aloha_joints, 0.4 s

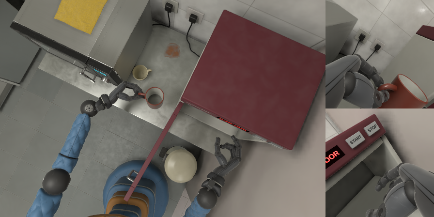R joints 19 13 11 124 -9 -68 94, 575 -409 1128, 93 21 -30, 22 -98 0, 20, tips 21 19 124, 26 75 125, 6 35 96, -12 37 101. L joints 67 -5 -21 24 89 -43 2, 729 -48 1046, -6 -95 -29, -100 6 2, 0, tips 22 -38 123, 24 -50 120, 6 -34 96, -12 -36 101. Torso joints 405. Camera 587 -163 1896, 11 1 -99, 12 -99 0
[1.178, -0.094, -0.371, 0.427, 1.551, -0.747, 0.032, 0.00, 0.022, -0.038, 0.123, 0.024, -0.050, 0.120, 0.006, -0.034, 0.096, -0.012, -0.036, 0.101, 0.340, 0.222, 0.200, 2.169, -0.163, -1.187, 1.642, 0.21, 0.021, 0.019, 0.124, 0.026, 0.075, 0.125, 0.006, 0.035, 0.096, -0.012, 0.037, 0.101, 0.405]

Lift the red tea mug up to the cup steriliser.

[1.243, -0.001, -0.602, 0.600, 1.658, -0.811, 0.238, 0.00, 0.024, -0.059, 0.114, 0.023, -0.036, 0.111, 0.006, -0.035, 0.100, -0.012, -0.036, 0.101, 0.341, 0.223, 0.200, 2.170, -0.162, -1.188, 1.642, 0.21, 0.021, 0.019, 0.124, 0.026, 0.075, 0.124, 0.006, 0.035, 0.096, -0.012, 0.036, 0.102, 0.405]
